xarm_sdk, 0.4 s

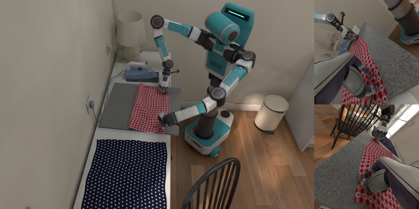R 356 -221 26, 1 0 -100, 82 57 1, 0, tips 22 47 119, 21 61 123, 7 36 87, -9 31 82, -19 33 74. L 609 7 28, 22 -25 -94, 69 72 -2, 12, tips 16 -18 122, 21 -55 121, 7 -36 87, -9 -31 79, -19 -32 72. Camera 1374 751 1309, -48 -51 -71, -74 67 2
right.set_servo_cartesian([355.7, -220.6, 25.9, 179.6, 0.4, 124.9])
right.set_gripper_position(0)
right.move_thumb(22.0, 46.9, 118.9)
right.move_index(21.0, 61.2, 122.5)
right.move_middle(6.6, 36.1, 86.6)
right.move_ring(-8.7, 31.5, 81.6)
right.move_little(-18.9, 32.8, 74.2)
left.set_servo_cartesian([608.6, 7.3, 28.3, -178.5, 19.3, 136.6])
left.set_gripper_position(113)
left.move_thumb(16.1, -17.8, 122.3)
left.move_index(20.9, -54.5, 121.0)
left.move_middle(6.6, -36.0, 86.6)
left.move_ring(-8.6, -31.2, 78.6)
left.move_little(-18.9, -32.4, 72.0)

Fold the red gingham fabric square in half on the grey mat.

right.set_servo_cartesian([355.9, -220.3, 25.4, 179.7, 0.4, 124.9])
right.move_thumb(22.2, 50.3, 117.3)
right.move_index(20.9, 58.9, 122.3)
right.move_middle(6.6, 36.0, 86.5)
right.move_ring(-8.7, 31.2, 81.0)
right.move_little(-18.4, 33.2, 74.7)
left.set_servo_cartesian([609.0, 8.5, 25.6, -178.5, 19.2, 136.6])
left.set_gripper_position(270)
left.move_thumb(8.2, -1.7, 119.9)
left.move_index(20.8, -58.6, 122.0)
left.move_middle(6.7, -36.0, 86.5)
left.move_ring(-8.6, -31.0, 78.0)
left.move_little(-17.5, -33.0, 71.9)
